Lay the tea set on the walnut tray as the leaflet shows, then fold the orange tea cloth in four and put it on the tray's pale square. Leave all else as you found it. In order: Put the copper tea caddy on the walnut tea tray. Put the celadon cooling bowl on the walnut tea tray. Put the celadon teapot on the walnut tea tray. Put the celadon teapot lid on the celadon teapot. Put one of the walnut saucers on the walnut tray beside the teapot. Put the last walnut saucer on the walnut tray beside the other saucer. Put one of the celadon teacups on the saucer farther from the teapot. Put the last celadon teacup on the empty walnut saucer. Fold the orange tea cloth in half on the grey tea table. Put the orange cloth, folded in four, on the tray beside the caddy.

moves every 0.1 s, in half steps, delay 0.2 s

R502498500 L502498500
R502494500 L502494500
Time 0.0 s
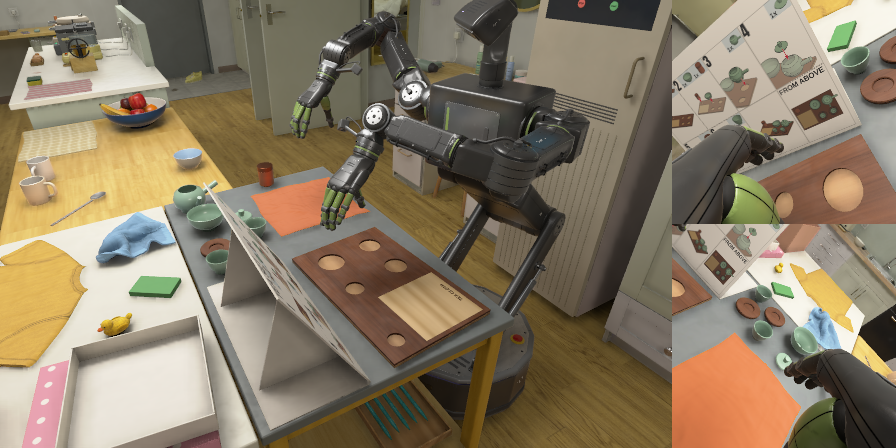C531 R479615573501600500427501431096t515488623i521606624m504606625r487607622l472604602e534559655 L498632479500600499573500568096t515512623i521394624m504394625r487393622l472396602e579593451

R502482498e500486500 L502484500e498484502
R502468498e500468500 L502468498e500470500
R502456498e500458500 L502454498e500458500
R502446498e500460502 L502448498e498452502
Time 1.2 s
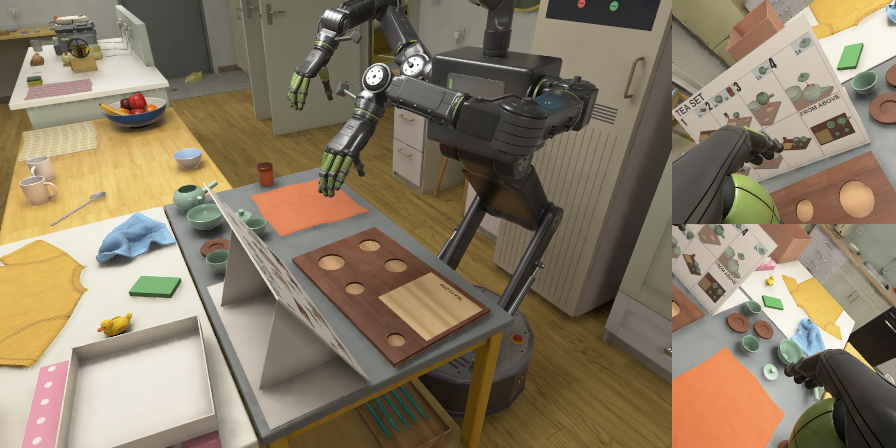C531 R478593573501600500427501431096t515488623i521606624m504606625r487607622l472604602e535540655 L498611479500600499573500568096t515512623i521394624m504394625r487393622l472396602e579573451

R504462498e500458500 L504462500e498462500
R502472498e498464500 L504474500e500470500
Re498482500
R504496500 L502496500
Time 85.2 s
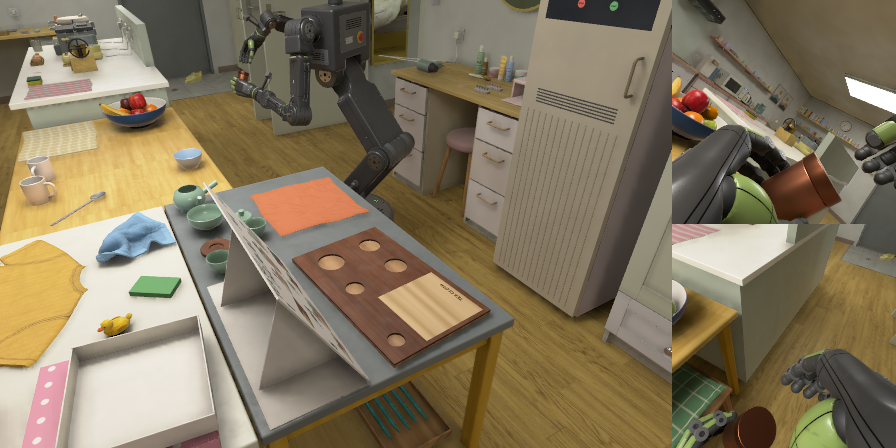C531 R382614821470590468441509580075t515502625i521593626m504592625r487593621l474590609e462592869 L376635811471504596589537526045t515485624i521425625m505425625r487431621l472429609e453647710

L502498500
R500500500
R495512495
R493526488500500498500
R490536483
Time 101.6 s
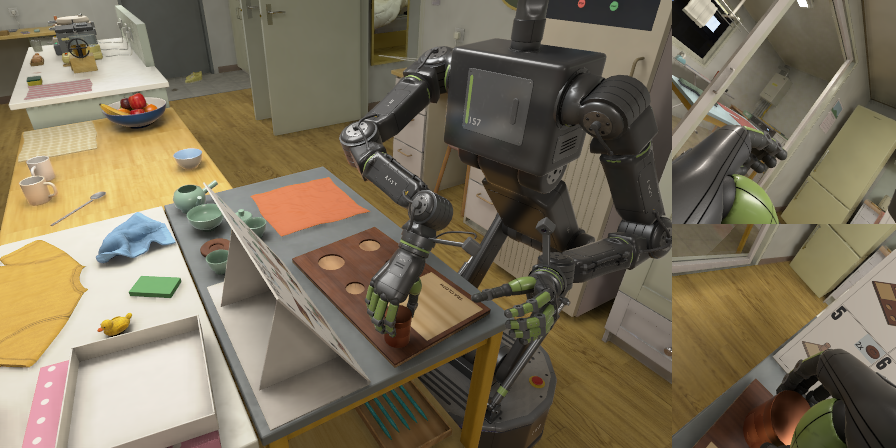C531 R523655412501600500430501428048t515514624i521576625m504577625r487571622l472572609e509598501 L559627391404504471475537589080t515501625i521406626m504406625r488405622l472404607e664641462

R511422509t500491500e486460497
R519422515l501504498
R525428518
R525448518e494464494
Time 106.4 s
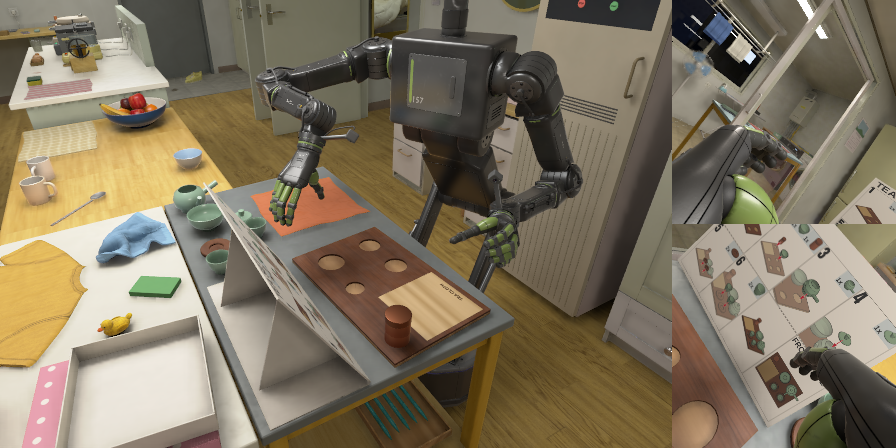C531 R472633486501600500448501415096t515476617i521617617m504618618r487618615l472615594e450583574 L562627438414504450454537581080t515501625i521406626m504406625r488405622l472404607e647641531

R406512555e491492578
R406510555e496492574
R406510555e499492567
R408512553500502502500e501490557
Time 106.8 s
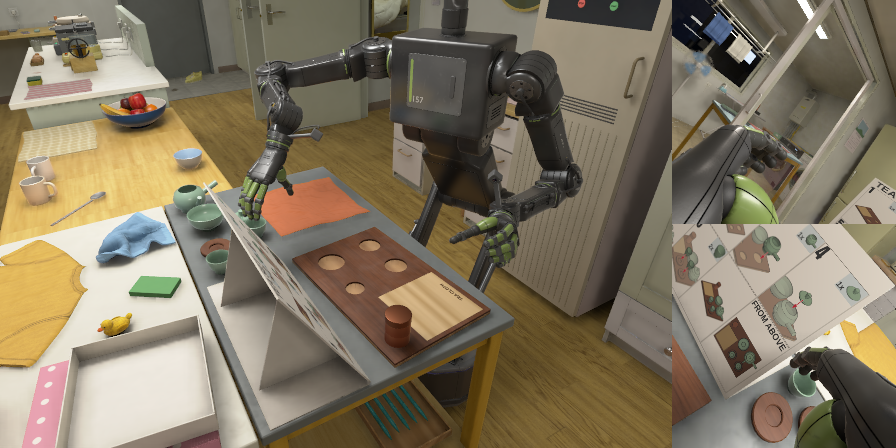C531 R451636498501600500448501415096t515476617i521617617m504618618r487618615l472615594e447582592 L561627438414504450454537581080t515501625i521406626m504406625r488405622l472404607e647641531

R408512553
R406510553
R406510555
R406512555
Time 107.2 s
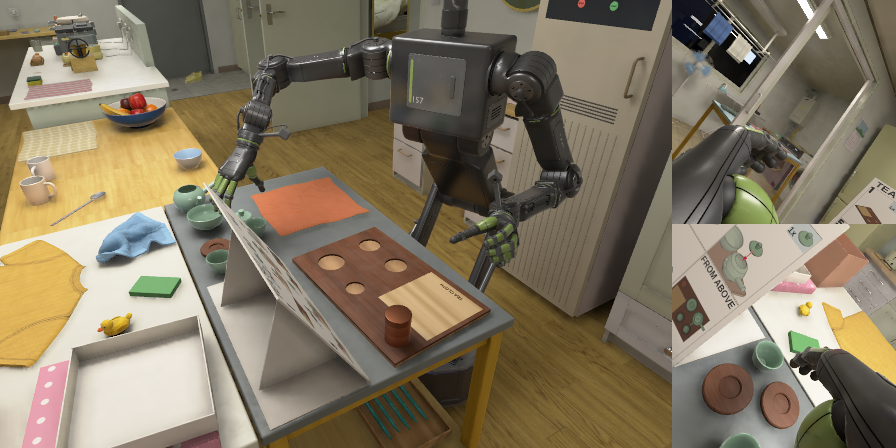C531 R431639510500600500447500415096t515476617i521617617m504618618r487618615l472615594e447580605 L561627438414504450454537581080t515501625i521406626m504406625r488405622l472404607e647641531

R408516553
R415522549
R428526541500502502500
R453528529
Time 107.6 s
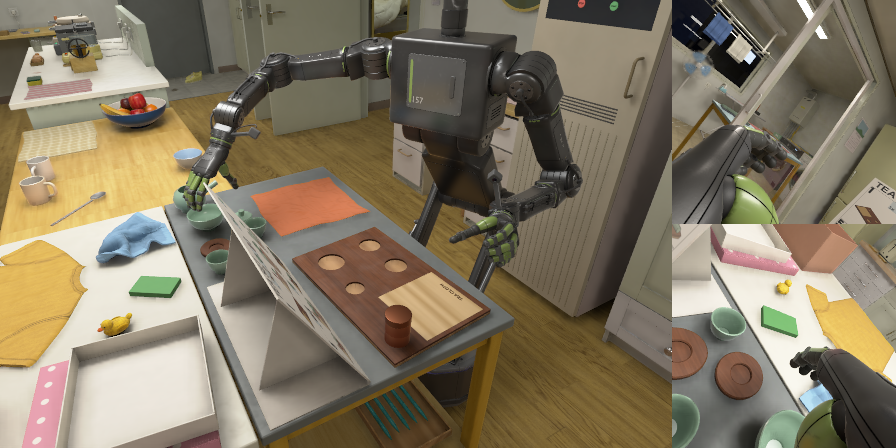C531 R410643521501600500447500415096t515476617i521617617m504618618r487618615l472615594e448580612 L561627438414504450454537581080t515501625i521406626m504406625r488405622l472404607e647641531

R477528514
R493516505
hold
hold
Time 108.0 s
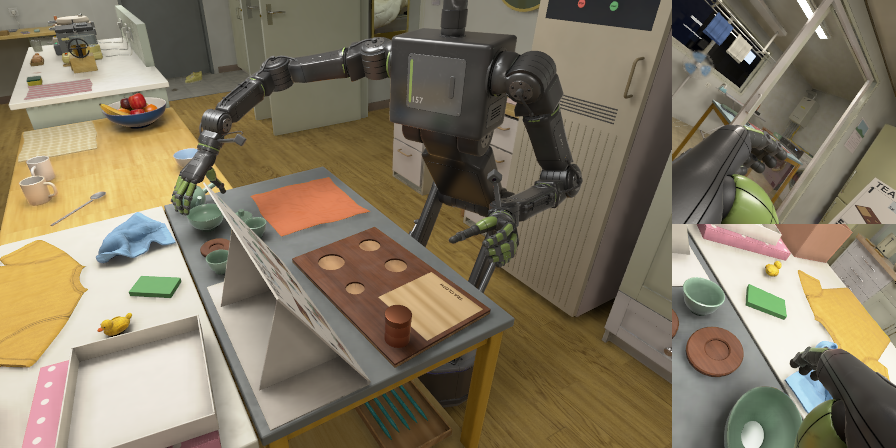C531 R401649527500600500446500416096t515476617i521617617m504618618r487618615l472615594e448582612 L561627438414504450454537581080t515501625i521406626m504406625r488405622l472404607e647641531

hold
hold
R504498499
R505496497
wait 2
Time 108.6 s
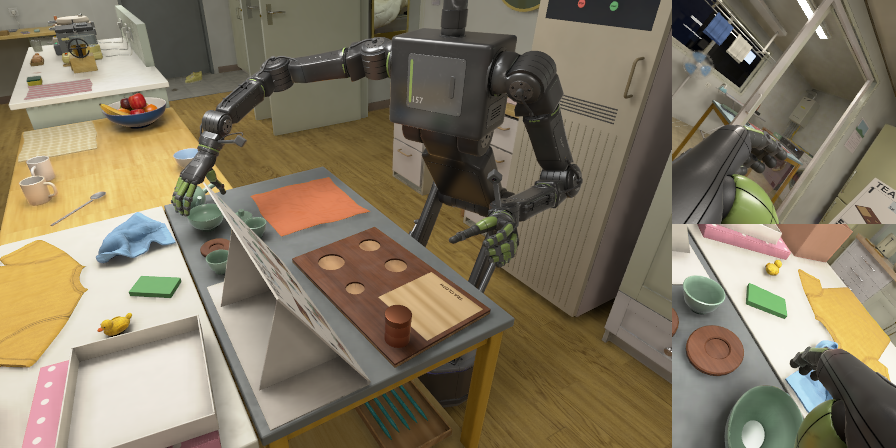C531 R401650527500600500446500416096t515476617i521617617m504618618r487618615l472615594e449583612 L561627438414504450454537581080t515501625i521406626m504406625r488405622l472404607e647641531

hold
L500498500
L494494501498504500500
L484488501496508499500
L469482501494512499500
L455476501490518498500
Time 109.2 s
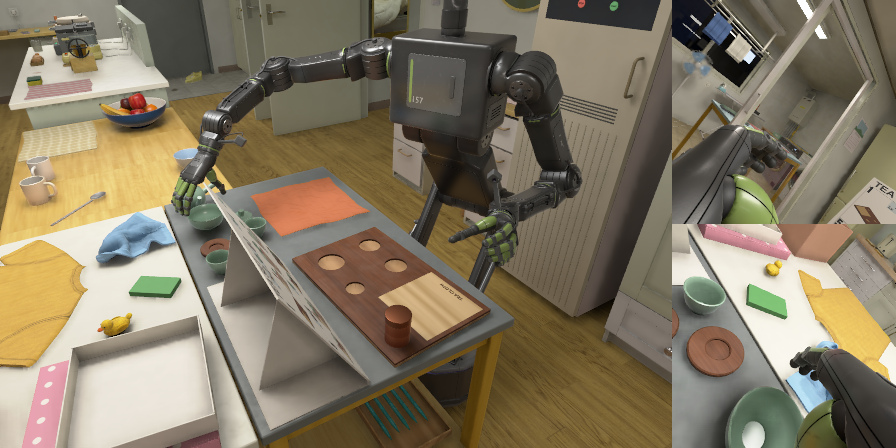C531 R401649526500600500446500416096t515476617i521617617m504618618r487618615l472615594e448583612 L560626438413504451455537581080t515501625i521406626m504406625r488405622l472404607e646641531

L443470503487524496500
L434464507483528493500
L427460512481532491500
L424460516480536488500
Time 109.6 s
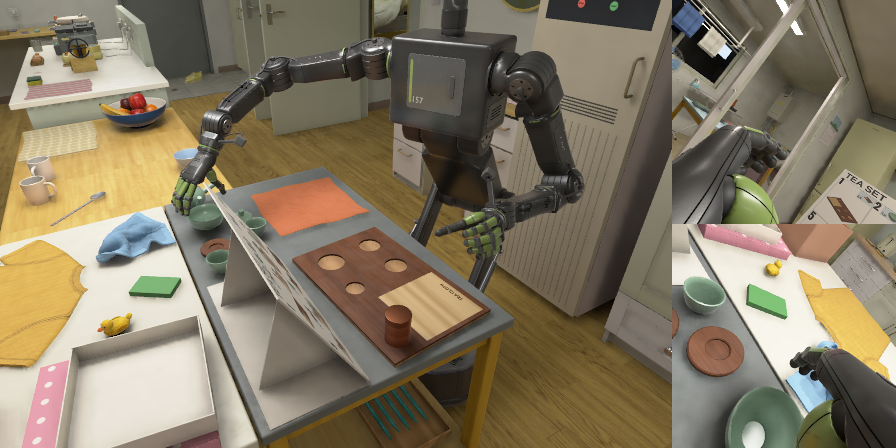C531 R401649526500600500446500416096t515476617i521617617m504618618r487618615l472615594e448583612 L551621439407502462467544583080t515501625i521406626m504406625r488405622l472404607e645642523

L422462517476536484500
L424464518475536480500
L428466518472536475500e483470406
L437474514470534471500e488456401
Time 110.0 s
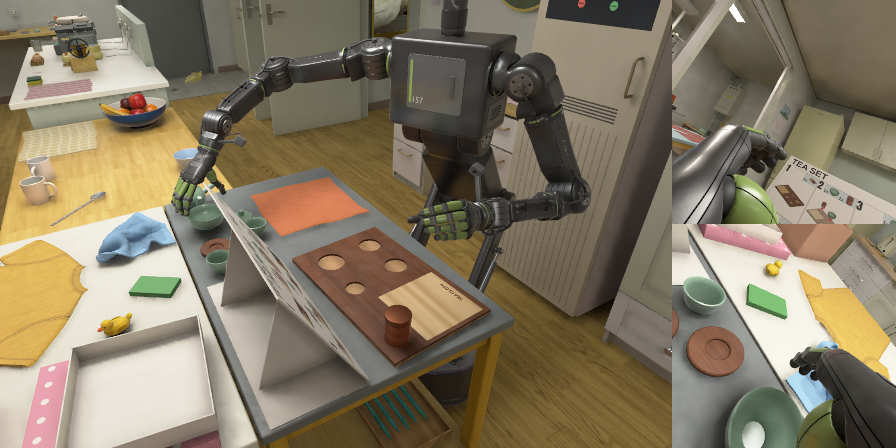C531 R401649526500600500446500416096t515476617i521617617m504618618r487618615l472615594e448583612 L533614443401507486493559580080t515501625i521406626m504406625r488405622l472404607e641641507

L448482506471532465500e488450405
L460488495470526461500e489444407
L472492483469520456500e493434412
L488498476473516453500e497426418
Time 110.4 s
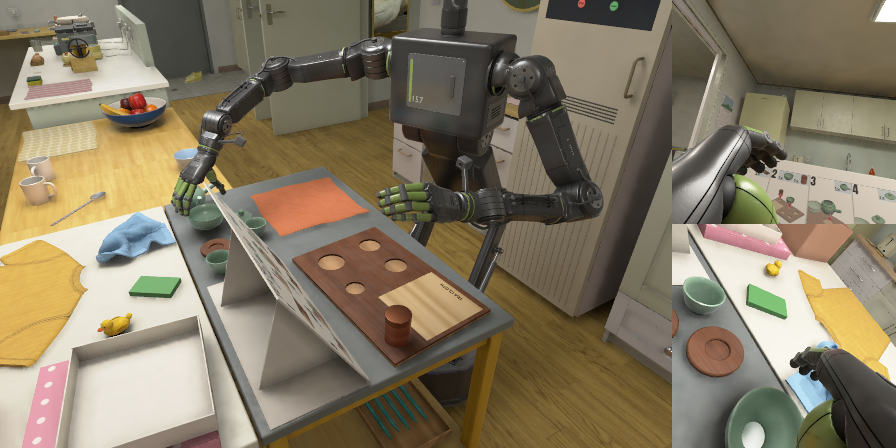C531 R401649526500600500446500416096t515476617i521617617m504618618r487618615l472615594e448582612 L518609447404528508526572564080t515501625i521406626m504406625r488405622l472404607e637633487

L503506470478512450500e504418426
L519516469484508449500e513414437
L538518466491502446500e519408448
L556522459495496446500e525410460
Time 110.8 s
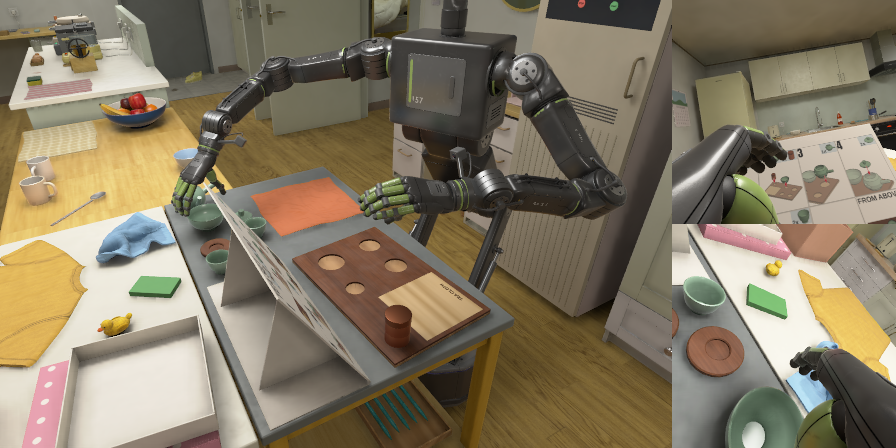C531 R401650526500600500446500416096t515476617i521617617m504618618r487618615l472615594e448583612 L515611442421561511559568544080t515501625i521406626m504406625r488405622l472404607e637617469

L571520449496488449500e529414470
L587514444500482451500e531422483
L595506439499478455500e534426491
L601502440500474462500e536434500
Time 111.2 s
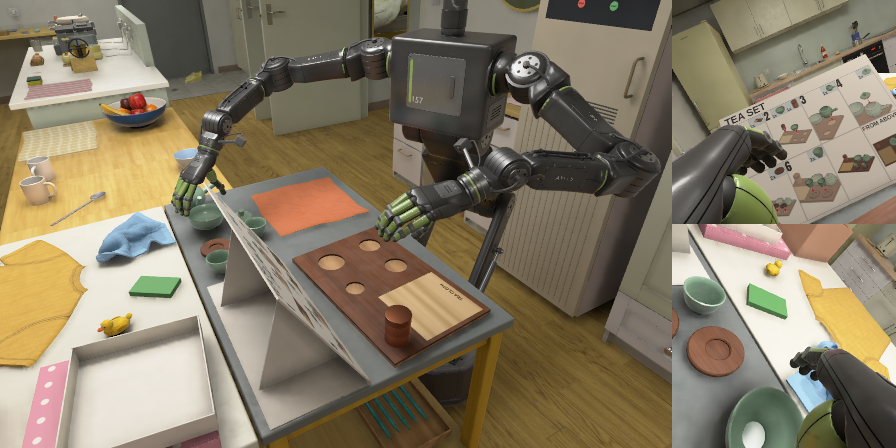C531 R401650526500600500446500416096t515476617i521617617m504618618r487618615l472615594e449583612 L527617433451587506580542543080t515501625i521406626m504406625r488405622l472404607e642598460

L602498446502470466500e536444506
L601494452503470470500e533452510
L596492459502472474500e529460511
L587490468502474478500e526470513
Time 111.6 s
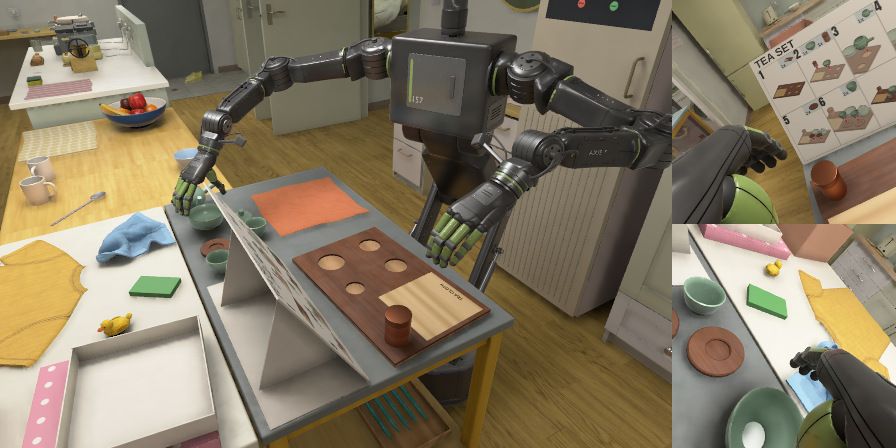C531 R401649526500600500446500416096t515476617i521617617m504618618r487618615l472615594e449582612 L549619419478598500579517559080t515501625i521406626m504406625r488405622l472404607e650583460

L571492475503478482500e522478512
L560494482502482486500e515482509
L544494489502486490500e515486509
L529494495501492494500
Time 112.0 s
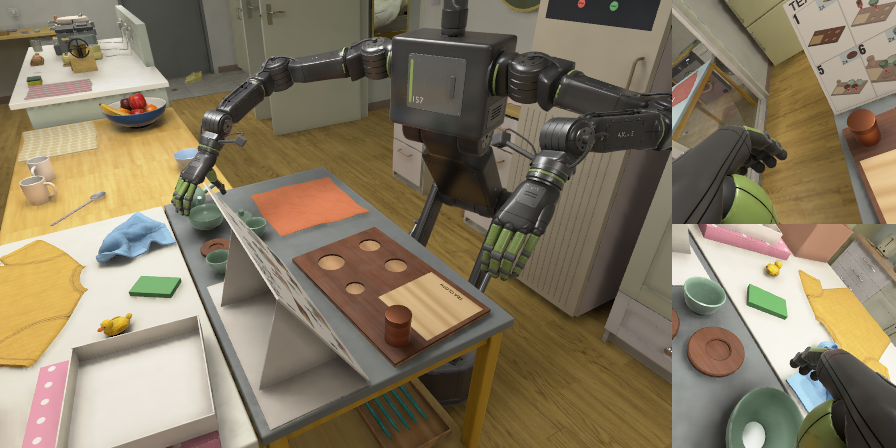C531 R401649526500600500446500416096t515476617i521617617m504618618r487618615l472615594e449582612 L570618411496600500566503575080t515501625i521406626m504406625r488405622l472404607e657575463

L514496498500496498500
hold
hold
hold
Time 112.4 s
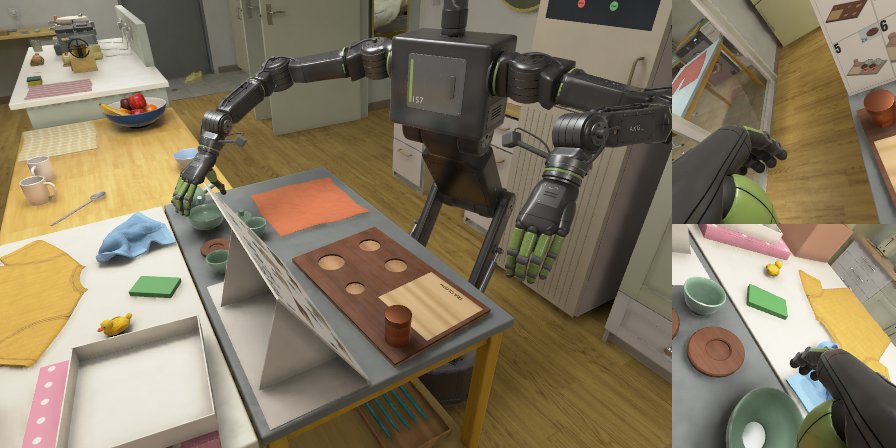C531 R401649526500600500446500416096t515476617i521617617m504618618r487618615l472615594e448583612 L575617410500600500562500578080t515501625i521406626m504406625r488405622l472404607e658574464

hold
Lt500502500i500496500m500498500r500499500
Lt500507500i500492500m500494500r500496500l500498499
Lt500510499m500490500r500492500l500495498
Lt501508499i500493499m500490500r500490500l500493496
Ll500493496
Lt500502499r500496500
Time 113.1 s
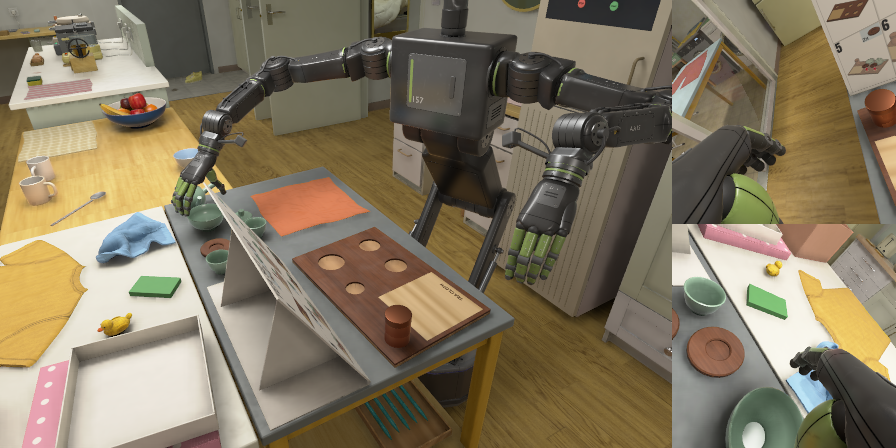C531 R401649526500600500446500416096t515476617i521617617m504618618r487618615l472615594e448582612 L575617410500600500562500578094t515508624i521398625m504400626r488401622l472403606e658574464

hold
hold
hold
hold
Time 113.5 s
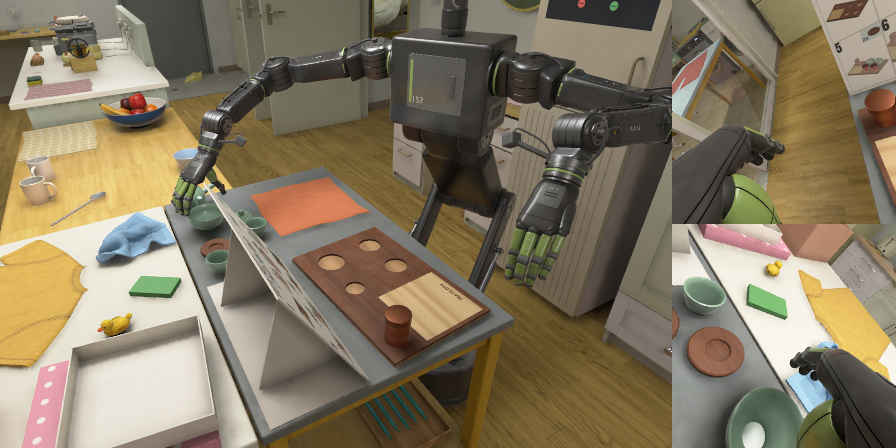C531 R401649526500600500446500416096t515476617i521617617m504618618r487618615l472615594e448582612 L575617410500600500562500578096t515512623i521396625m504394626r488394622l472396602e658574464

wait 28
R502500502
R502514502
R500528502502500498500
R500538502
R500540502e500510488
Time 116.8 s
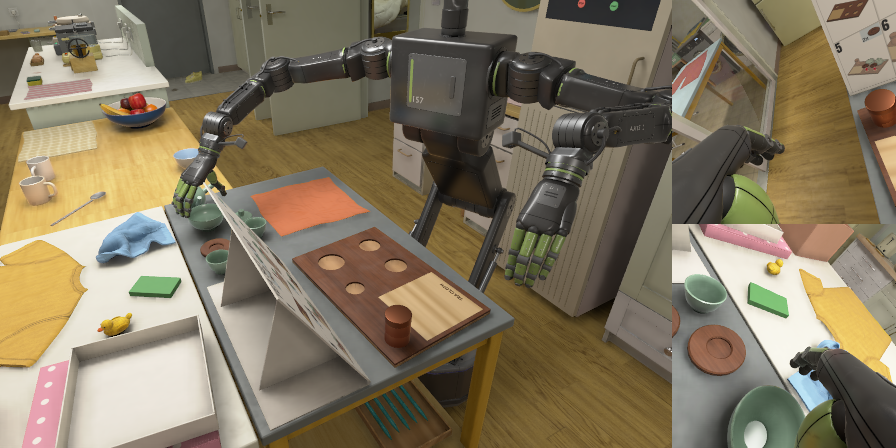C531 R401652527500600500446500416096t515476617i521617617m504618618r487618615l472615594e449583612 L575617410500600500562500578096t515512623i521396625m504394626r488393622l472396602e658574464

R499536504
R500526502500500500500
R502514502
hold
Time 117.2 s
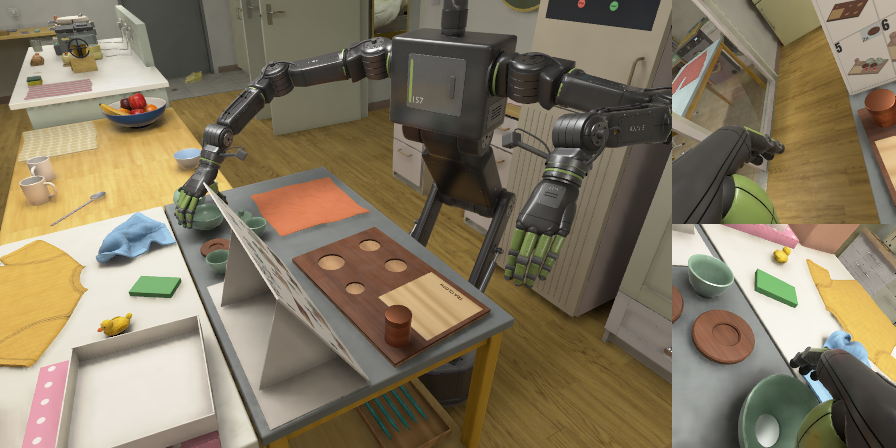C531 R401660527501600501446501416096t515476617i521617617m504618618r487618615l472615594e448585609 L575617409500600500562500578096t515512623i521396625m504394626r488393622l472396602e658574464

hold
hold
hold
hold
R500498502
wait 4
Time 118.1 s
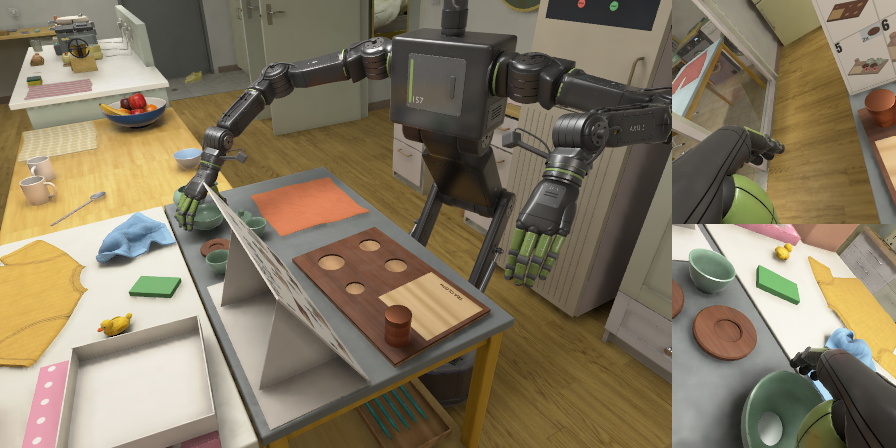C531 R401661527501600501446502416096t515476617i521617617m504618618r487618615l472615594e449586608 L575617409500600500562500578096t515512623i521396625m504394626r488393622l472396602e658574464

Rt501509505i500488507m500488507r500488507l500489508
Rt501512507
Ri500486507m500488506r500488505l500490507
Rt500508504i500487503m500488502r500488502l501491505
Rt500502501i501500500m500488500r500487500l501492504
Rm500490500r500494500
